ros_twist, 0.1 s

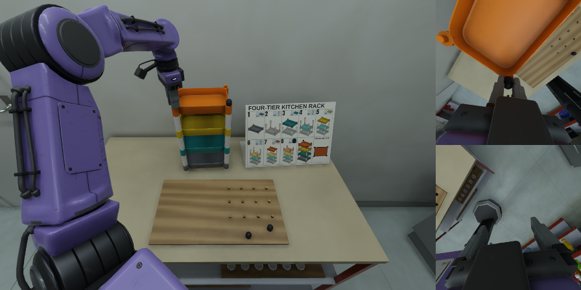R 372 -454 475, 0 0 -100, 0 -100 0, 94. L 493 539 370, 0 0 -100, -37 -93 0, 21. Base. Head 38 44. Camera 115 50 734, 57 44 -69, 61 -79 0

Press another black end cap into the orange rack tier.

right_twist: {linear: {x: 0.000, y: 0.000, z: 0.000}, angular: {x: 0.00, y: 0.00, z: 0.00}}
right_gripper: {position: 0.094}
left_twist: {linear: {x: 0.000, y: 0.000, z: 0.000}, angular: {x: 0.00, y: 0.00, z: 0.00}}
left_gripper: {position: 0.035}
cmd_vel: {linear: {x: 0.000, y: 0.000}, angular: {z: 0.00}}
head: {pan: 0.00, tilt: 0.00}
